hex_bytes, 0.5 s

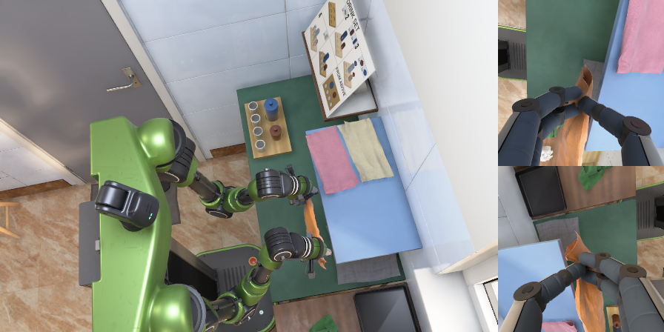R 37 1382 262, 17 99 1, -98 17 -4, 0, tips 0 -3 141, 12 6 145, -12 6 144. L 6 1383 458, 16 99 3, 96 -16 22, 0, tips 0 5 141, 12 -8 144, -12 -7 144. Base. Camera 1825, -12 91 39, 99 13 0

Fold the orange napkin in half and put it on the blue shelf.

72B408686A218087FAFFF800800800800800800800800800811C0C6895D880B802FFF800800800800800800800800800800800800
